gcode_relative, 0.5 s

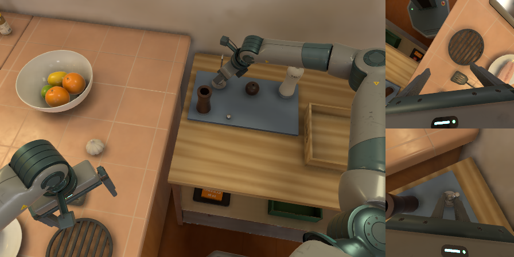R 738 -418 57, 41 9 -91, 21 -98 0, 25. L 482 200 258, 0 0 -100, 0 100 0, 128. Base. Camera 183 100 988, 40 -28 -87, -56 -83 1

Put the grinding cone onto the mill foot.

T1 G91 G1 X0.1 Y-0.5 Z-2.3 A0.0 B0.0 C0.0 S0.0
